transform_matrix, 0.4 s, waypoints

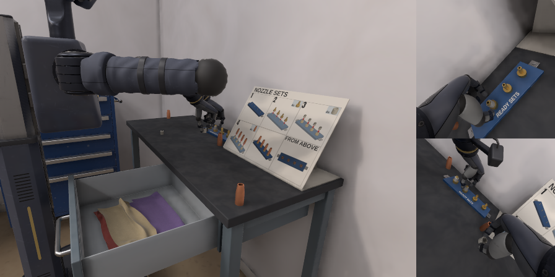R 527 -104 885, 0 0 -100, 100 10 0, 4, tips 16 34 125, 16 60 125, 7 45 63, -10 43 56, -22 41 51. L 698 57 851, 0 0 -100, -96 30 0, 20, tips 15 -22 124, 15 -72 125, 6 -43 73, -10 -41 64, -22 -40 57. Base. Camera 4 -938 1147, 52 80 -30, 84 -54 3
right matrix: -0.099 0.995 0.000 0.527 0.995 0.099 0.001 -0.104 0.001 0.000 -1.000 0.885; gripper: 0.004; thumb: 0.016 0.034 0.125; index: 0.016 0.060 0.125; middle: 0.007 0.045 0.063; ring: -0.010 0.043 0.056; little: -0.022 0.041 0.051
left matrix: -0.295 -0.955 0.003 0.698 -0.955 0.295 -0.001 0.057 0.000 -0.003 -1.000 0.851; gripper: 0.020; thumb: 0.015 -0.022 0.124; index: 0.015 -0.072 0.125; middle: 0.006 -0.043 0.073; ring: -0.010 -0.041 0.064; little: -0.022 -0.040 0.057
base: 0.000 0.000 0.000

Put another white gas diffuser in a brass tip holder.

right matrix: -0.099 0.995 -0.001 0.527 0.995 0.099 0.000 -0.103 0.000 -0.001 -1.000 0.884; gripper: 0.000; thumb: 0.016 0.046 0.120; index: 0.018 0.049 0.122; middle: 0.007 0.044 0.063; little: -0.021 0.040 0.052
left matrix: -0.291 -0.957 0.001 0.692 -0.957 0.291 -0.002 0.084 0.001 -0.001 -1.000 0.886; index: 0.015 -0.071 0.125; middle: 0.007 -0.043 0.074; ring: -0.010 -0.041 0.066; little: -0.021 -0.040 0.059
